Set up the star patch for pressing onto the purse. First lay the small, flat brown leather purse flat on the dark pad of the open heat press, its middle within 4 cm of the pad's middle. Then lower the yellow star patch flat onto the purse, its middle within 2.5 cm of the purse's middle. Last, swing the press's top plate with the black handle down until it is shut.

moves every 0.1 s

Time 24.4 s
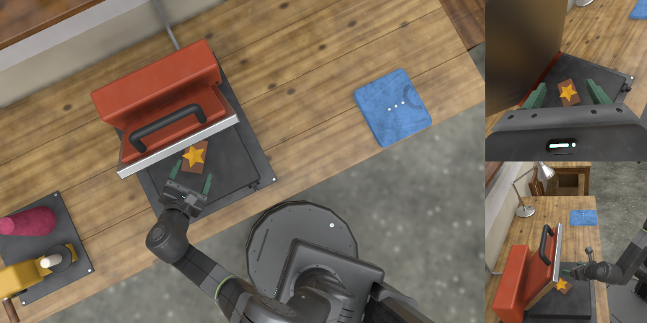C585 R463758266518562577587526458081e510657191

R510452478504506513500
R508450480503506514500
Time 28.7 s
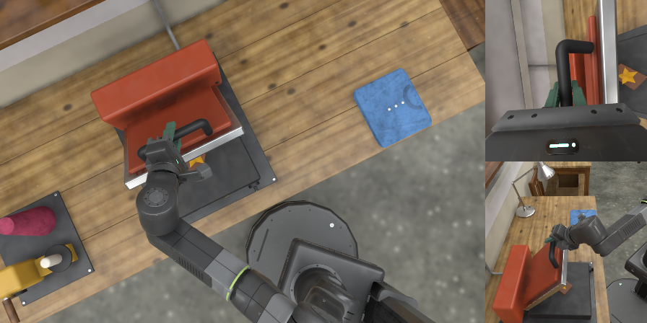C585 R457721287500564577529574439022e526652190

R518524464501500500500
R518528464502500500500
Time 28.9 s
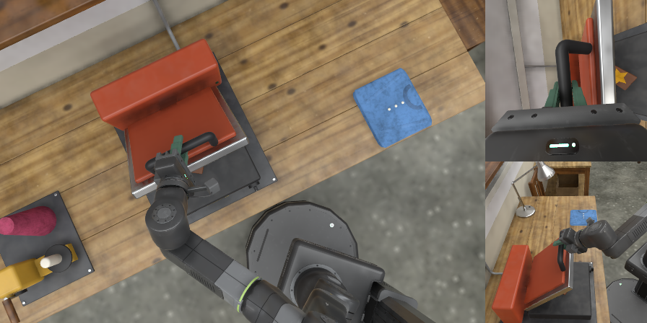C585 R461726279499563578529575440022e529650187

R517530465502500500500
R516532467501500500500
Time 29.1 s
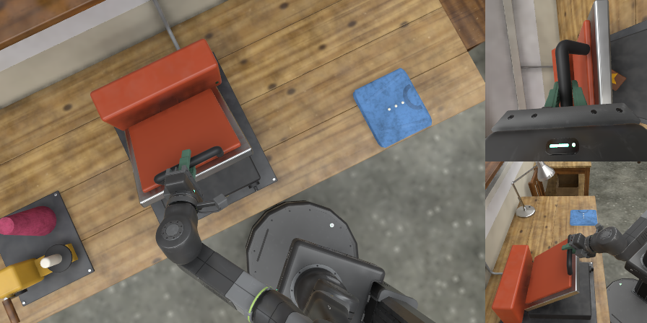C585 R465732272499561579528576442022e531650185

R515534469501500500500
R514537471501500500500
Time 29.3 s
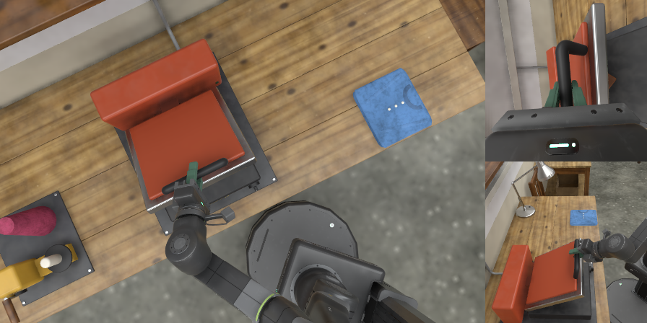C585 R468740265499560580528577443022e532649184

R513539473501500500500
R512540475501500500500
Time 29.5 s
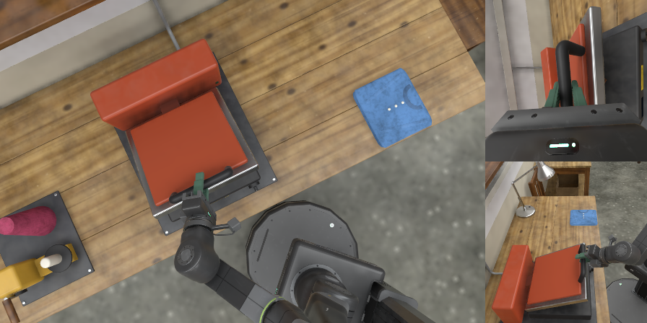C585 R471748259498559581527578444022e530650184

R511540478501500500500
R509539481501500500505
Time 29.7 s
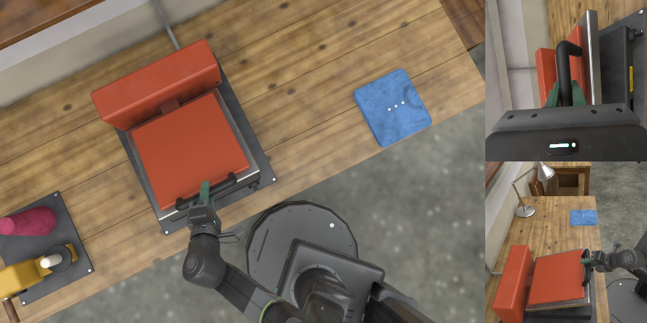C585 R473757254498558582527579445022e525651185

R507537485501500500504
R506534488501500500500
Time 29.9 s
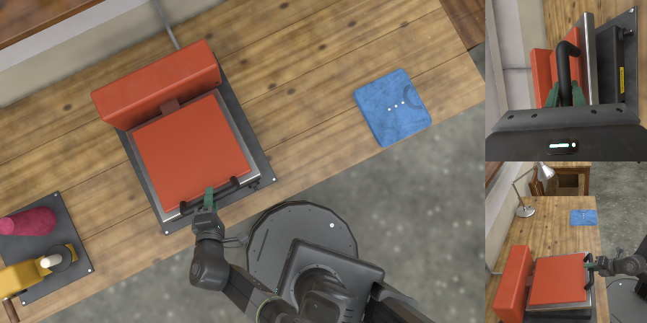C585 R475765251498557582526580446021e519653187

R505530490
R504526492500500500500
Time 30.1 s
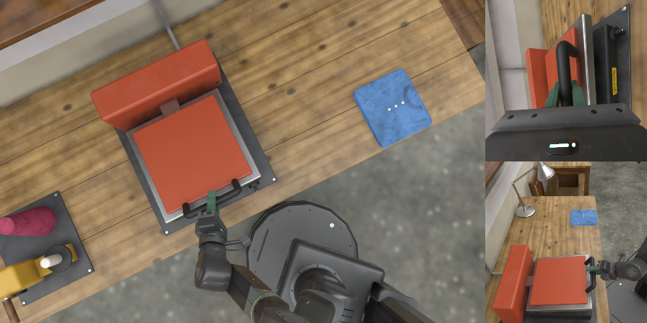C585 R476771249497556583526580447022e512656189

R503522494500500500500
R502518496
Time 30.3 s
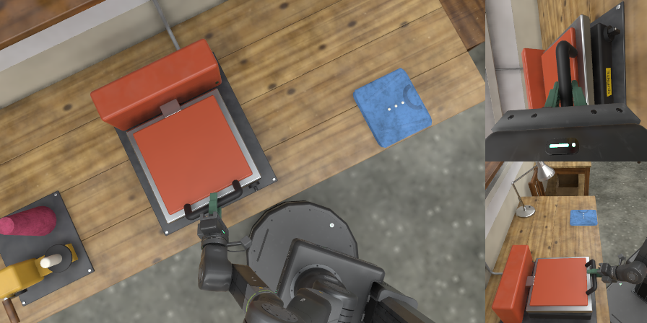C585 R476777248497556583526581447022e507659191

R502513497500500500500
R501510498
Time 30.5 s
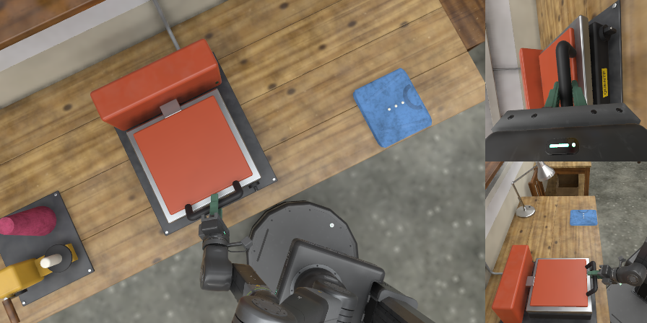C585 R477780247497555583526581447022e503661193

hold
R500502499
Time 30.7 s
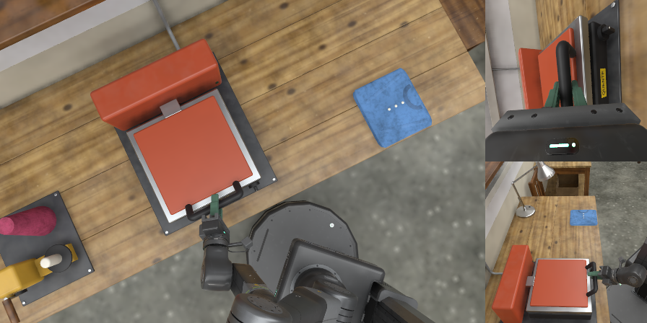C585 R477781247497555583526581447022e502661193

hold
hold
R500502499500500500533
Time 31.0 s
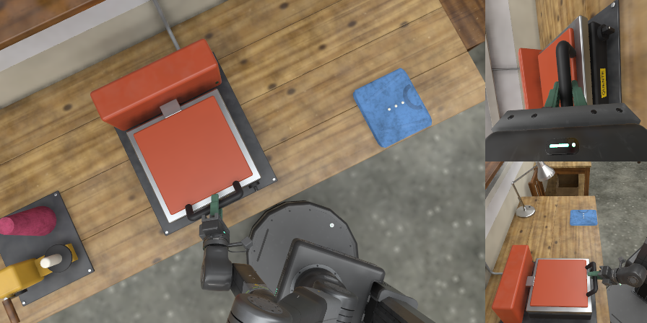C585 R477781247497555583526581447022e502661193

hold
hold
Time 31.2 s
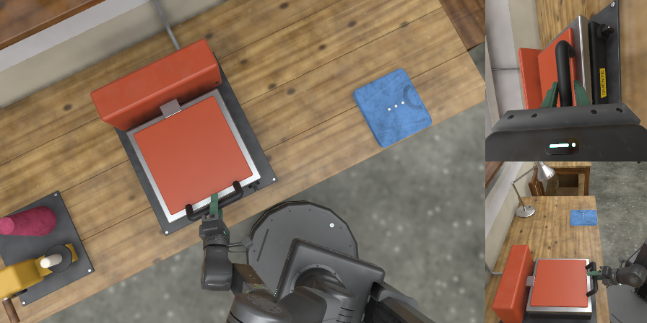C585 R477781247497555583526581447041e502662193

hold
R501499500
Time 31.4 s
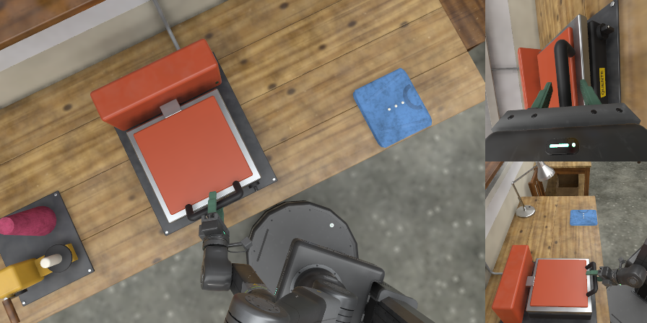C585 R476781247497555583526581447055e502662193

hold
R502496496
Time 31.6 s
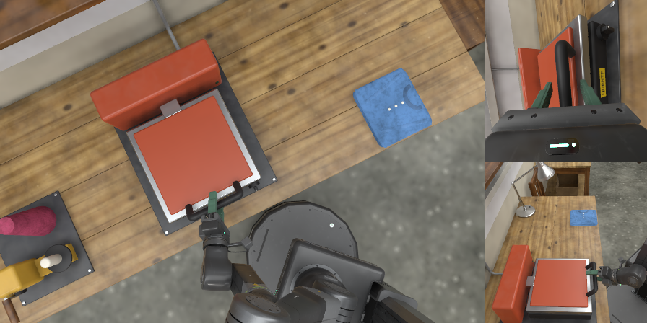C585 R477781247497555583526581447055e502662193

R502490487
R501483478
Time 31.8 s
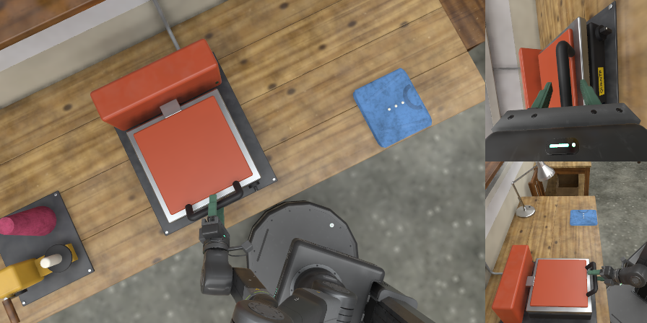C585 R477779243497555583526581447055e503660190

R501476471
R502470468
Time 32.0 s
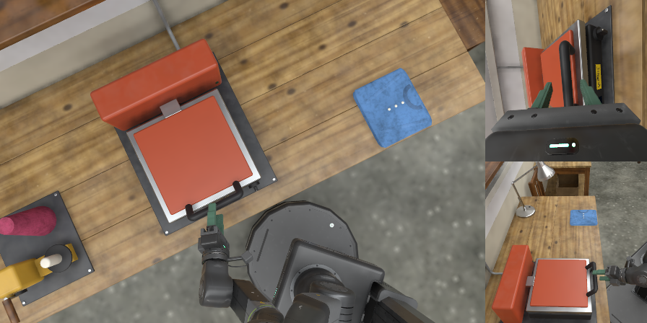C585 R477773237497555583526581447055e508657184

R503465469
R502461474
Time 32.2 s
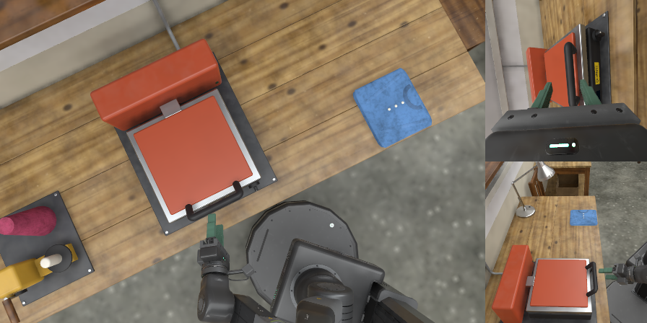C585 R477765230497555583526581447055e517653177

R501458481
R501462487
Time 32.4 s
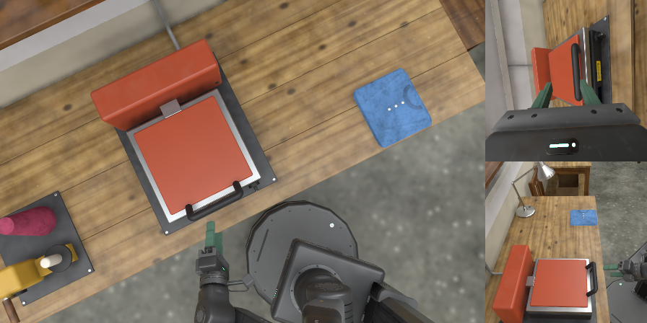C585 R477756226497555583526581447055e528650174

R501471493
R500482497
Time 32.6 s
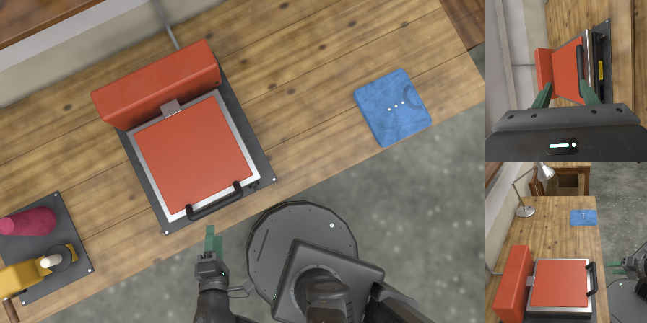C585 R478751225497555583526581447055e535648173

hold
hold
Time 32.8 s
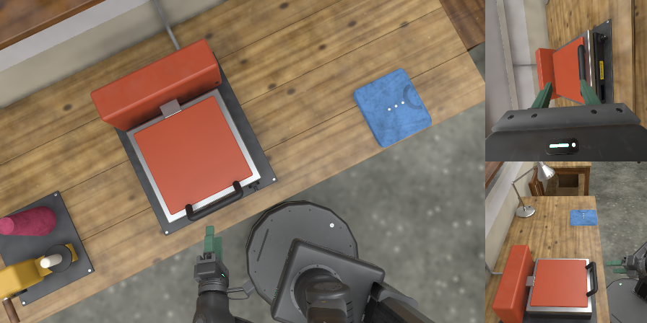C585 R478750225497555583526581447055e537648173

R500500500
hold
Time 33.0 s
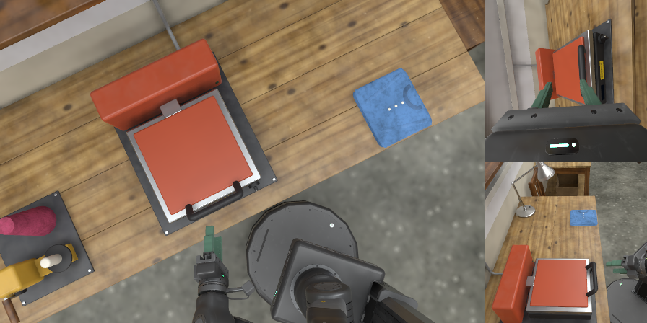C585 R478750225497555583526581447055e537648173

hold
hold
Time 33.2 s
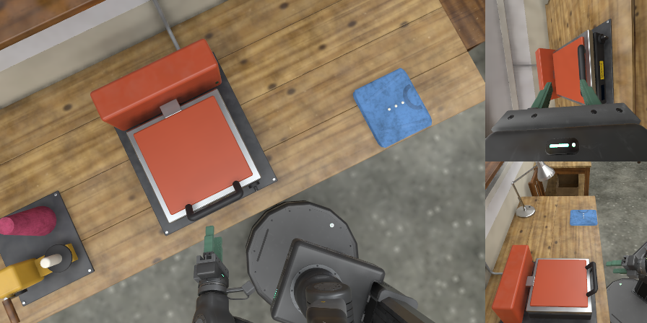C585 R478750225497555583526581447055e537648173

hold
hold
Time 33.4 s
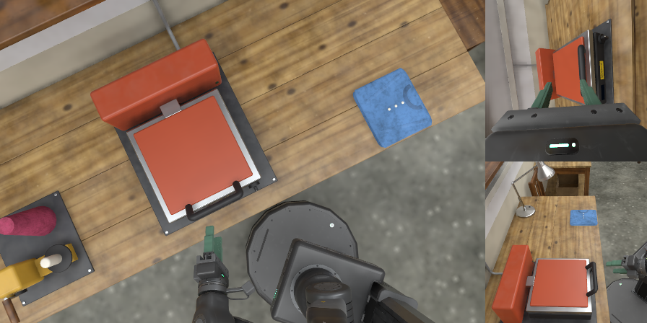C585 R477750225497555583526581447055e537648173

hold
hold
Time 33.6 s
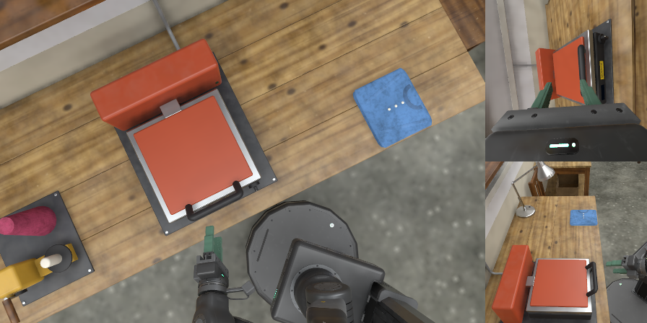C585 R477750225497555583526581447055e537648173

done
